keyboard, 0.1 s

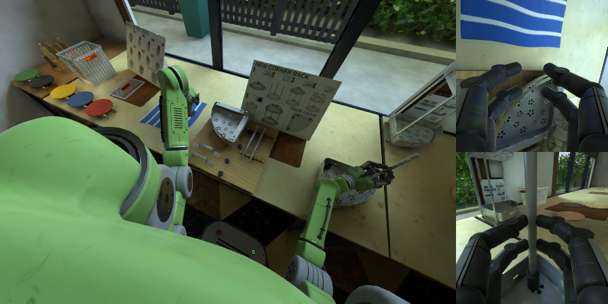R 612 550 253, 97 -3 26, 26 -1 -97, 6, tips 19 -11 146, 18 11 146, -18 11 146, -18 -11 146. L -171 493 565, -1 85 53, 32 -50 80, 27, tips 18 21 147, 18 -21 147, -18 -21 147, -18 21 147. Base. Camera 670, 0 85 53, 100 0 0

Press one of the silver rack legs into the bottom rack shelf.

R> r5 w1 x6
